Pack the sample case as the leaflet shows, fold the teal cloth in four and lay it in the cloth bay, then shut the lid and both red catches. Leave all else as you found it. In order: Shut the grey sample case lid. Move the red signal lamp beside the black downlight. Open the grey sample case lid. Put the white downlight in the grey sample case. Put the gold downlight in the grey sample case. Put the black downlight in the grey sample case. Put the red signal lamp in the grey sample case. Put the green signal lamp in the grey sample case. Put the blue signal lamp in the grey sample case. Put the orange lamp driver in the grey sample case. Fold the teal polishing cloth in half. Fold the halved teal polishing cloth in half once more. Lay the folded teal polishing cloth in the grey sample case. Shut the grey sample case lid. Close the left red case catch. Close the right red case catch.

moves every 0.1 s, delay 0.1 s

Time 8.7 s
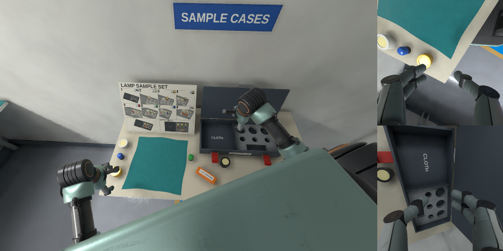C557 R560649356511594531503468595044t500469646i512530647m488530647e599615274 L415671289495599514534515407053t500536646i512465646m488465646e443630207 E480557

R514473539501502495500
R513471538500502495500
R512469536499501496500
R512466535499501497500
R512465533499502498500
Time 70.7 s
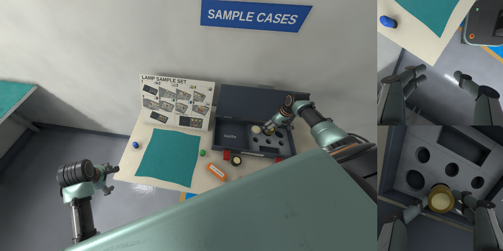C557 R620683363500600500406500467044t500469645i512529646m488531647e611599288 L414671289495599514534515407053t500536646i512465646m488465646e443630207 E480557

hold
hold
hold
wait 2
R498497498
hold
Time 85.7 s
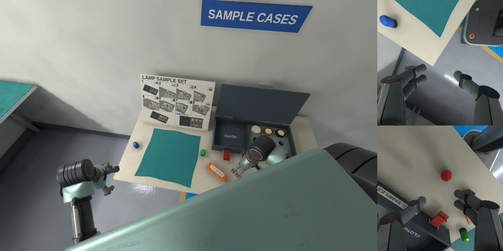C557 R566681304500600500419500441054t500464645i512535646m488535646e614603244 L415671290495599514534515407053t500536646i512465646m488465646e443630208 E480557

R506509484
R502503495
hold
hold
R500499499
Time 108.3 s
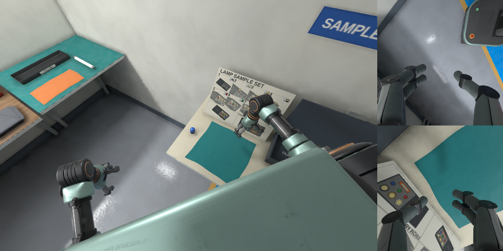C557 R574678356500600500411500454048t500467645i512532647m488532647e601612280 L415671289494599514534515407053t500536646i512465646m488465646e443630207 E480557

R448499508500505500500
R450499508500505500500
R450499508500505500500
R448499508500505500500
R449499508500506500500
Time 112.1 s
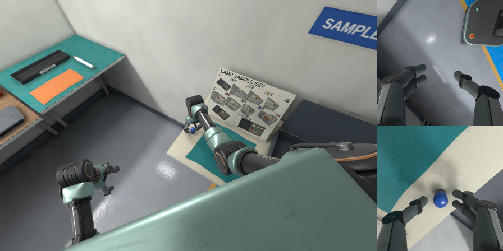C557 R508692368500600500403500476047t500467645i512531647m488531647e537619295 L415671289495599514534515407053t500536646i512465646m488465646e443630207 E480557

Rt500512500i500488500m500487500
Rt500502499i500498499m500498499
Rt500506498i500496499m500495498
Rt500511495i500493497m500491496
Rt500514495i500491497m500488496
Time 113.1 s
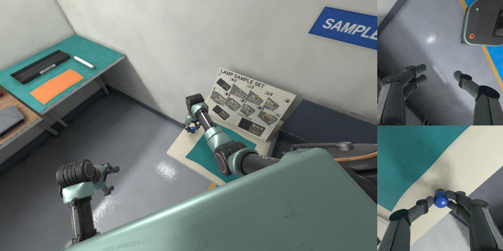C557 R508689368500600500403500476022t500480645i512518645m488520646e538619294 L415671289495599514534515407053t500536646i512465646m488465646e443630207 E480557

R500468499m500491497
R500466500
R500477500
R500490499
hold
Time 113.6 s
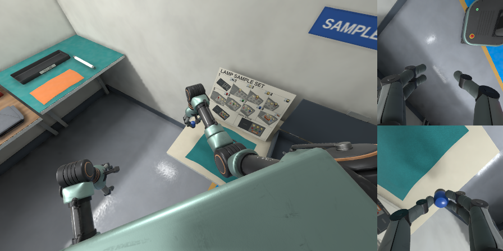C557 R508675368500600500403500476022t500480645i512518646m488520647e537620294 L415671289495599514534515407053t500536646i512465646m488465646e443630207 E480557

hold
hold
B501499497
B503498488
B507496474
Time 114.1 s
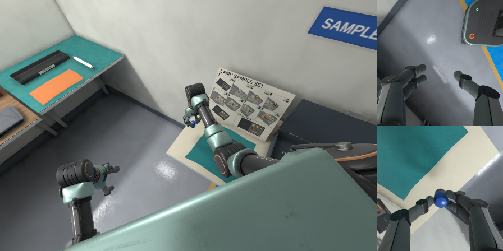C557 R508674368500600500403500476022t500480645i512518646m488520647e537620294 L415671289495599514534515407053t500536646i512465646m488465646e444630207 E480557

B510493460
B513490449
B516488439
B518487431
B519486426
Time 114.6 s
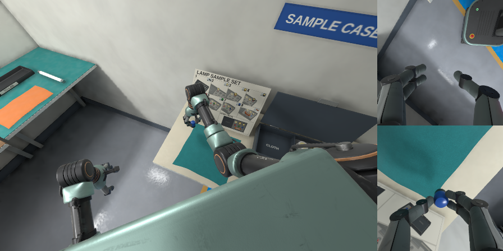C557 R508674368500600500403500476022t500480645i512518646m488520647e535620294 L415671289495599514534515407053t500536646i512465646m488465646e444630204 E480557

B518485426
B519485423
R502499499 B518486428
B517487433
B514489441
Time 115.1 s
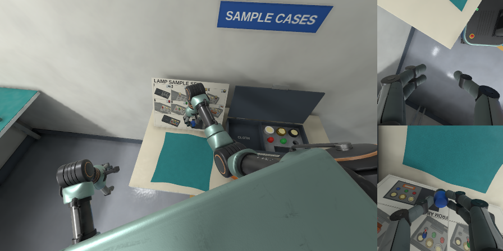C557 R508675368500600500403500476022t500480645i512518646m488520647e535620293 L415671289495599514534515407053t500536646i512465646m488465646e443630204 E480557

B511492453
B509494464
B506496477
B502498491
hold
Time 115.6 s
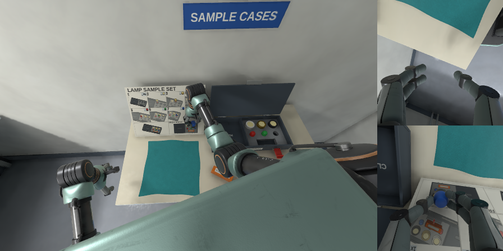C558 R508675367499600500403499476022t500480645i512518646m488520647e537620293 L415671289494599514534515407053t500536646i512465646m488465646e443630206 E480557

hold
hold
hold
hold
R514499499500498500500
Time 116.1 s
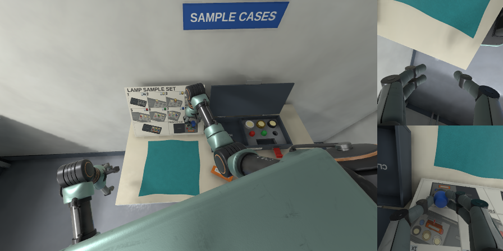C557 R508675368500600500403500476022t500480645i512518646m488520647e537620294 L415671289495599514534515407053t500536646i512465646m488465646e443630207 E480557

R528499497500496500500
R542499496500495500500
R549499497500494500500
R554499497500493500500
R556500497500492500500
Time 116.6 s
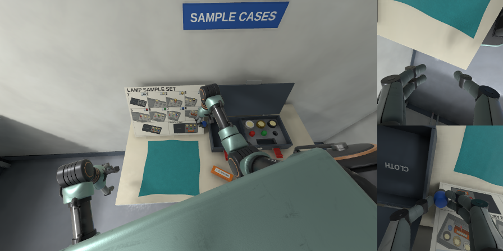C557 R526674367500600500405500468022t500480645i512518646m488520647e550623292 L415671289495599514534515407053t500536646i512465646m488465646e443630207 E480557

R556500497500492500500
R555499496500492500500
R554498496500492500500
R554499496500492500500
R555499497500492500500
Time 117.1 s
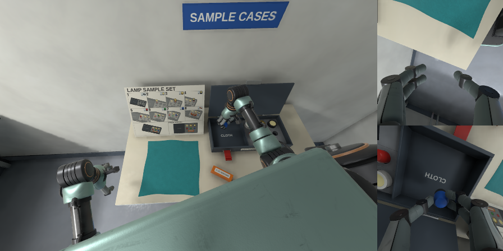C557 R556675366500600500411500454022t500480645i512518646m488520647e576621290 L415671289495599514534515407053t500536646i512465646m488465646e443630207 E480557

R555499497500493500500
R555499496500493500500
R556499496500492500500
R555499496500492500500
R553499496500493499500
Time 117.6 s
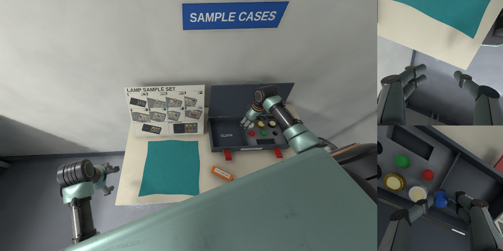C557 R585675364499600500418499442022t500480645i512518646m488520647e600610287 L414671289495599514534515407053t500536646i512465646m488465646e443630207 E480557

R553498496501493499500
R554498496501492500500
R555498496500492500500
R554500497500492500500
R551504497500493499500
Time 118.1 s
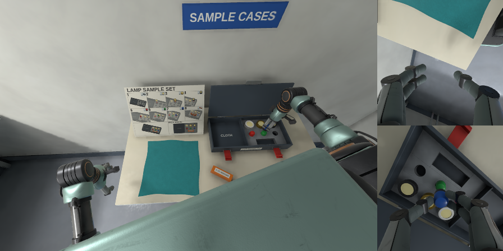C557 R615675363500600500428499431022t500480645i512518646m488520647e615596286 L414671289495599514534515407053t500536646i512465646m488465646e443630207 E480557

R544509497500493499500
R528515497t500509497i500494498
R513519498t500511496i500493497m500489496
R503514499t500512496i500492497m500488496
Rt500508497i500495498m500491497
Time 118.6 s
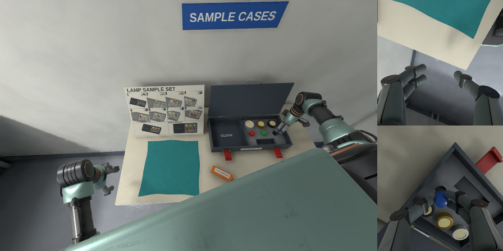C557 R631682362500600499433499426021t500480645i512517645m488520646e613596290 L414671289495599514534515407053t500536646i512465646m488465646e442630207 E480557

R499500498
hold
hold
hold
hold
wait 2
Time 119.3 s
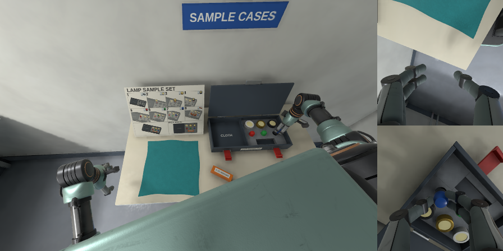C557 R631683362500600500433500426022t500480645i512517645m488520646e612597290 L414671289495599514534515407053t500536646i512465646m488465646e443630207 E480557

R498498498
hold
hold
hold
R499502499
R499506499
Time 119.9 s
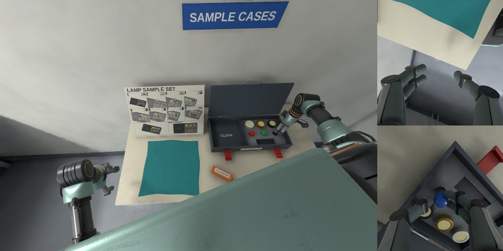C557 R631683362500600500433500426022t500480645i512517645m488520646e612597290 L414671289495599514534515407053t500536646i512465646m488465646e443630207 E480557

R499508499
R500508499
R500509499
R500509498
R500505498
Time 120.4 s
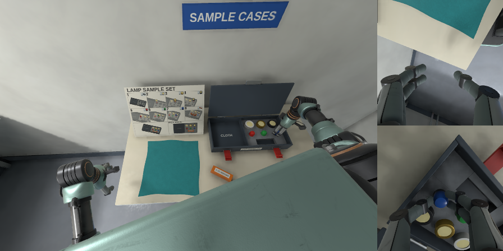C557 R631688362500600499433500426022t500480645i512517645m488520646e609599292 L414671289495599514534515407053t500536646i512465646m488465646e443630207 E480557

hold
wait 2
Rt500504499i500498499m500496499
Rt500501500i500499500m500499500
Rt500498500i500501500m500502500
Rt500497500i500503500m500503500
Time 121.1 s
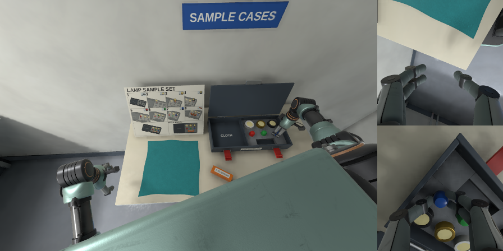C557 R631689362500600500433500426023t500479645i512518645m488520647e608600292 L414671289495599514534515407053t500536646i512465646m488465646e443630207 E480557

Rt500496500i500504500m500504500
Rt500492500i500509500m500508500
R499499499t500492500i500510501m500508500
Ri500509501
hold
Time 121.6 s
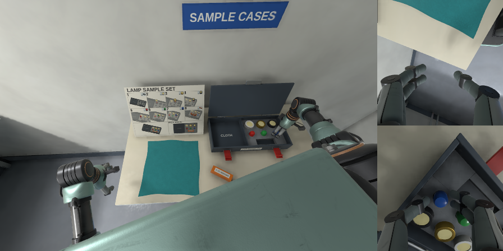C557 R631690362500600500433500426040t500470645i512527646m488528647e608600293 L414671289495599514534515407053t500536646i512465646m488465646e443630207 E480557

hold
R499495499m500501500
R499488499i500501500
R497479497501501500500
R492471493501503500500
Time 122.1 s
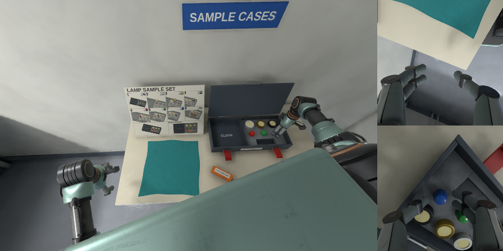C557 R631687362500600500433500426045t500468645i512530646m488531647e609599292 L414671289495599514534515407053t500536646i512465646m488465646e443630207 E480557

R481475485500507500500
R469486478500513501500
R461496473500517501500
R458499471500519501500
R457500471500519501500
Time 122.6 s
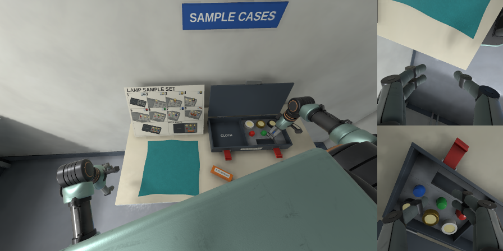C557 R617679353501600500419501441045t500468645i512531646m488531647e621590280 L414671289495599514534515407053t500536646i512465646m488465646e442630207 E480557

R457501470500519501500
R457501470500519500500
R457501470500518500500
R458501471500518501500
R457501471500519501500
